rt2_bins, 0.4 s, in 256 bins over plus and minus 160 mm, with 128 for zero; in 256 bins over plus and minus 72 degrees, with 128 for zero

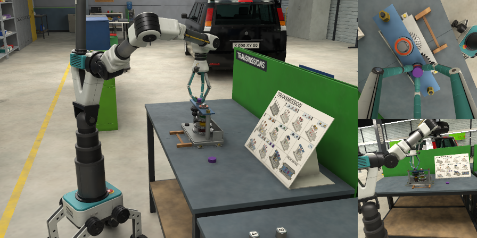R 382 -497 181, 0 0 -100, 0 100 0, 25, tips 0 -19 199, 17 10 198, -16 9 199. Base. Camera -876 -1723 665, 64 70 -32, 74 -67 0

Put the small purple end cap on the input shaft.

0 128 128 139 128 128 128 218 128 127 128 128 128 128 128 128 128 128 128 128
